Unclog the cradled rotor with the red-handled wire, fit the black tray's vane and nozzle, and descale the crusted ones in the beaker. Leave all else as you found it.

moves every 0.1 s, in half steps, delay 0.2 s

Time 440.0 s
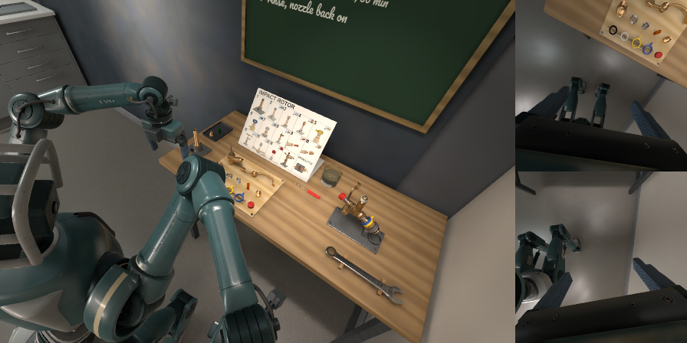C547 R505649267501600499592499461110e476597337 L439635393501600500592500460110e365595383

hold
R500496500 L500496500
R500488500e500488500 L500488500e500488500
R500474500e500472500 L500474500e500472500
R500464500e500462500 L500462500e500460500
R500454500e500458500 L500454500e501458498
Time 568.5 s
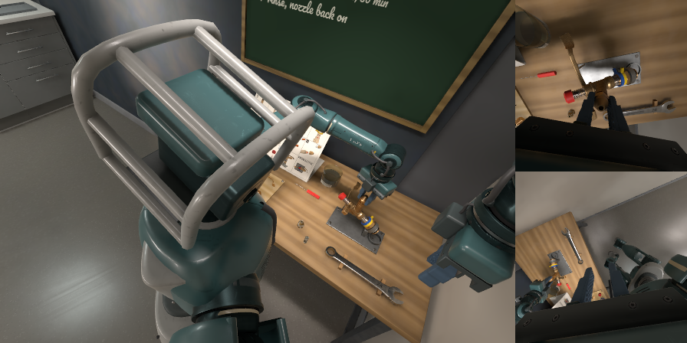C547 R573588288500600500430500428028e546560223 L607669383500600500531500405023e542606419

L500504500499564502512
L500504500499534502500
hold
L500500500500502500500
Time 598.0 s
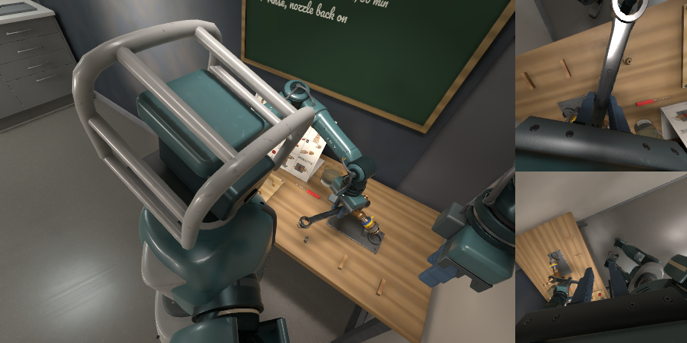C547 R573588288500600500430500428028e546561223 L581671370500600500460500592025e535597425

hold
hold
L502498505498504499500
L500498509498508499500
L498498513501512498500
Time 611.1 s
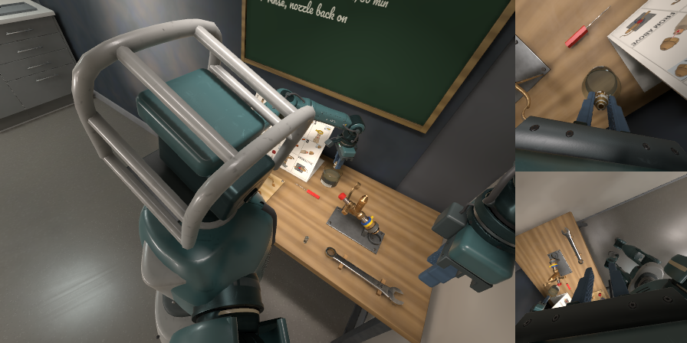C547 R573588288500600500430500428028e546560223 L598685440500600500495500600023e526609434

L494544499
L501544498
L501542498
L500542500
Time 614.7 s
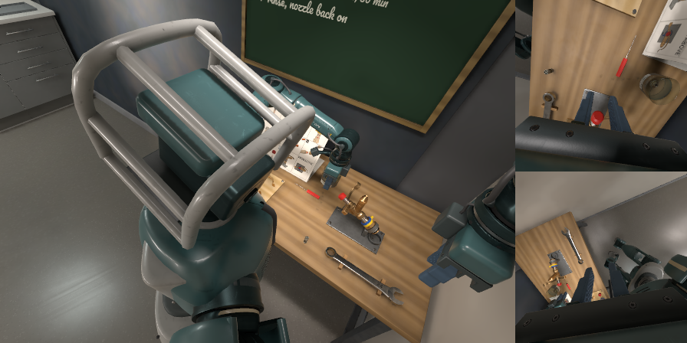C547 R573588288500600500430500428028e546561223 L575669394501600500559500580027e517599439

L455502399499550502500
L458526402500550500500
L461554413498550499500
L470578431497546501500
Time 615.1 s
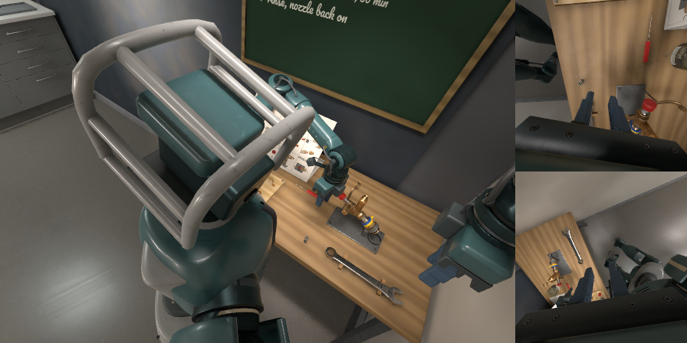C547 R573588288500600500430500428028e546561223 L566670372500600501585499553027e526597433

L479596453497536501500e546538467
L488592474498524499500e534540472
L495574488500512500500
L497546496500504500500
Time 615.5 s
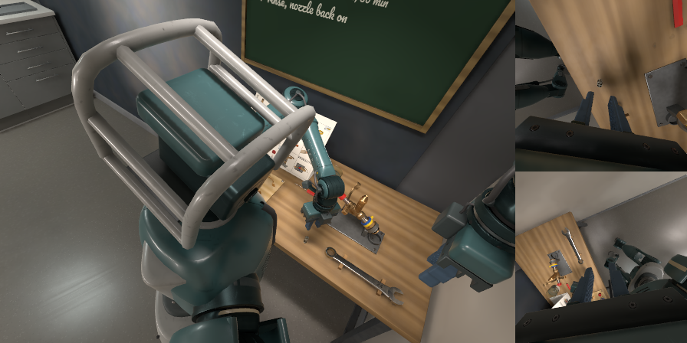C547 R573588288500600500430500428028e546560223 L561687362500600500596500529027e534603427

L500518500
hold
L500500500
hold
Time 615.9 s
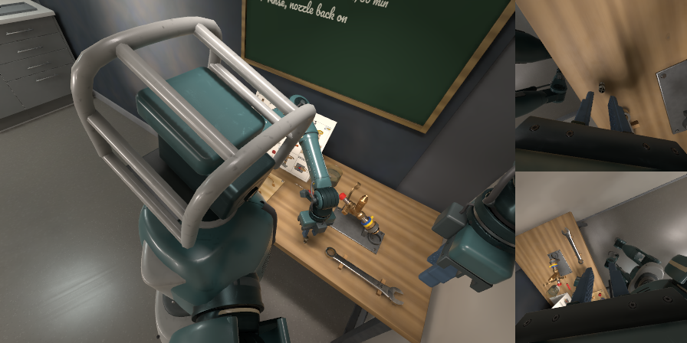C547 R573588288500600500430500428028e547560223 L561695361500600500597500525027e537609425

hold
hold
hold
L501516503
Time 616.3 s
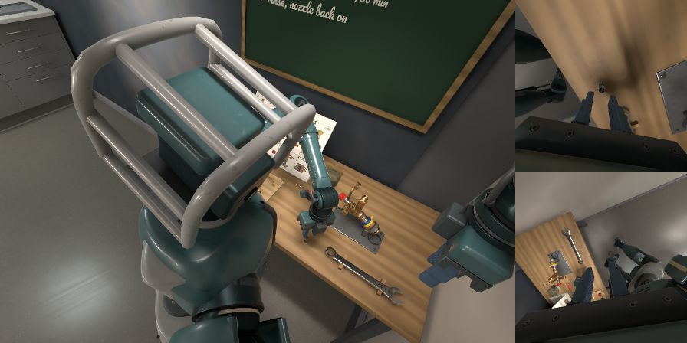C547 R573588288500600500430500428028e547560223 L561695361500600500597500525027e537609425

L502534505
L501538503500502500500
L500534500
L500526500
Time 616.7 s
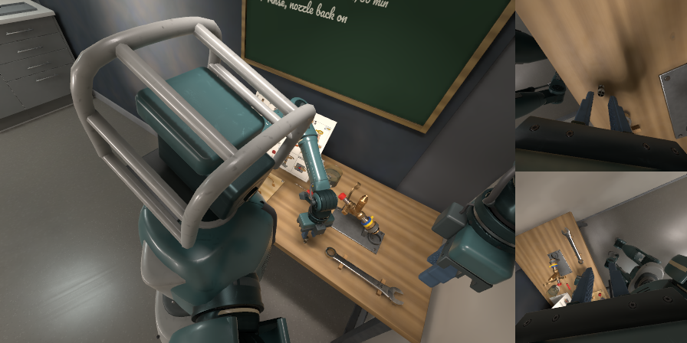C547 R573588288500600500430500428028e547560223 L561701361500600500597500525027e538612424

L500520500
L500510500
L500504500
hold
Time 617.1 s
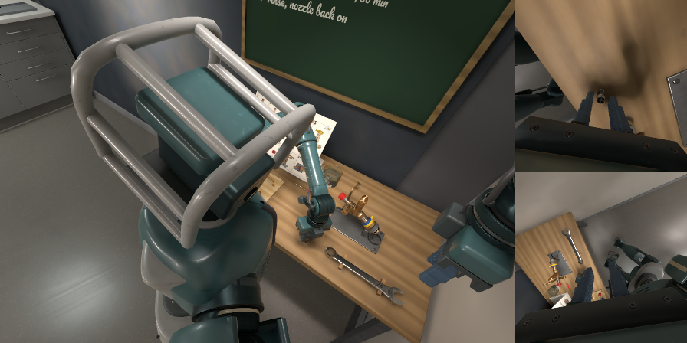C547 R573588288500600500430500428028e546560223 L561705361500600500597500525027e538615424

L500500500500500500473
hold
hold
hold
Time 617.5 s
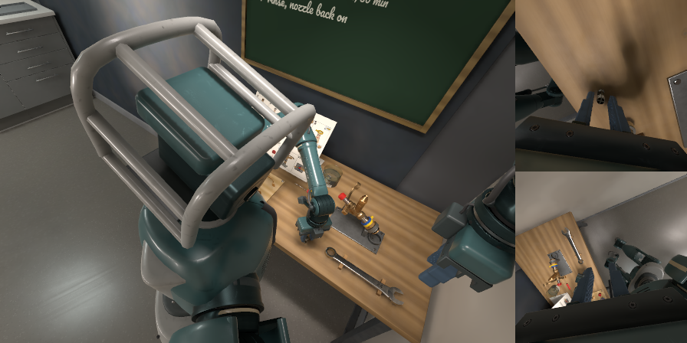C547 R573588288500600500430500428028e547560223 L561705361500600500597500525021e538615424

hold
hold
hold
hold
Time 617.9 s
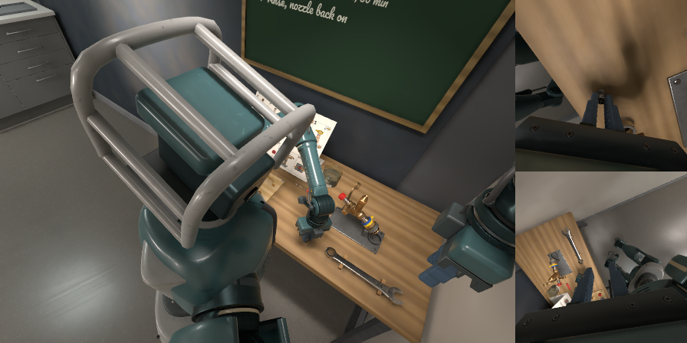C547 R573588288500600500430500428028e547560223 L561705361500600500597500525012e538615424

L500482500
L500460500
L503436504500496500500
L504420509500490500500
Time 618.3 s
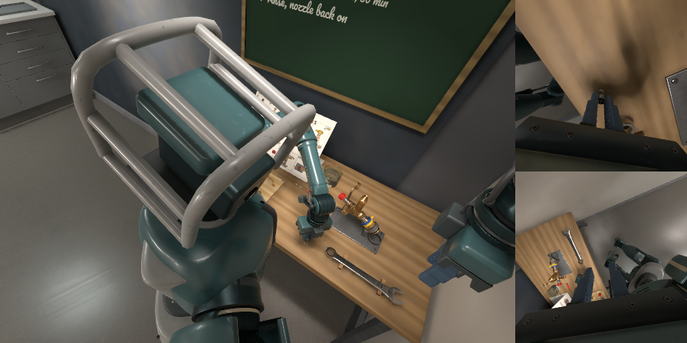C547 R573588288500600500430500428028e547560223 L561701361500600500597500525012e537613424

L511406523500478500500e469446525
L519402539501468503500e464444527
L526412556501458503500
L535428572500452500500
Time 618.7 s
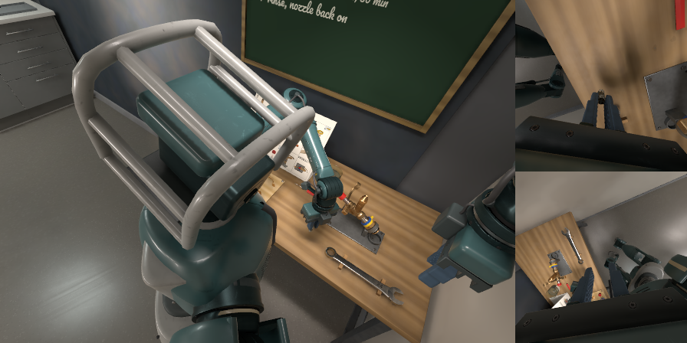C547 R573588288500600500430500428028e546561223 L563681366500600500592500539012e531602430

L540450585500450500500
L544466594502450501500
L547482598502450501500
L549492599503450499500
